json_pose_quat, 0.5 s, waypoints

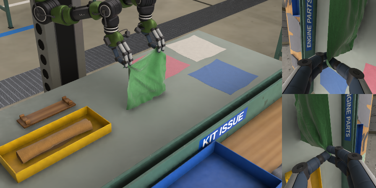R 552 -105 1037, 65 2 -76, 76 1 65, 0, tips 0 -5 144, 12 3 146, -12 2 146. L 548 101 1038, 65 2 -76, -76 -1 -65, 0, tips 0 3 145, 12 -2 147, -12 -4 148. Base. Camera 1497 -982 1724, -59 60 -54, 71 71 2
{"right": {"position": [0.552, -0.105, 1.037], "rotation": [0.242, 0.655, 0.670, 0.252], "gripper": 0.000, "thumb": [0.000, -0.005, 0.144], "index": [0.012, 0.003, 0.146], "middle": [-0.012, 0.002, 0.146]}, "left": {"position": [0.548, 0.101, 1.038], "rotation": [0.249, -0.669, 0.657, -0.241], "gripper": 0.000, "thumb": [0.000, 0.003, 0.145], "index": [0.012, -0.002, 0.147], "middle": [-0.012, -0.004, 0.148]}, "base": [0.000, 0.000, 0.000]}

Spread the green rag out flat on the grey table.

{"right": {"position": [0.474, -0.106, 0.961], "rotation": [0.187, 0.673, 0.689, 0.194], "thumb": [0.000, 0.025, 0.124], "index": [0.012, -0.020, 0.132], "middle": [-0.012, -0.022, 0.131]}, "left": {"position": [0.470, 0.100, 0.961], "rotation": [0.190, -0.689, 0.674, -0.186], "thumb": [0.000, -0.028, 0.122], "index": [0.012, 0.024, 0.130], "middle": [-0.012, 0.025, 0.130]}}
